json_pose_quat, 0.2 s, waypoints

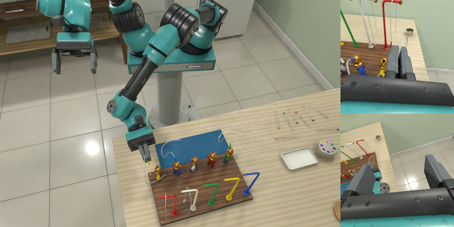R 604 -336 417, 90 -2 -43, 0 -100 4, 94. L 766 -148 141, 97 24 -6, 23 -96 -13, 3. Camera 1186 -109 935, -60 6 -79, 9 100 1
{"right": {"position": [0.604, -0.336, 0.417], "rotation": [0.020, 0.846, 0.011, 0.532], "gripper": 0.094}, "left": {"position": [0.766, -0.148, 0.141], "rotation": [0.126, -0.727, -0.042, -0.674], "gripper": 0.003}}

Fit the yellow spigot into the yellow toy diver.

{"right": {"position": [0.604, -0.335, 0.417]}, "left": {"position": [0.764, -0.130, 0.137], "rotation": [0.136, -0.709, -0.035, -0.691], "gripper": 0.000}}
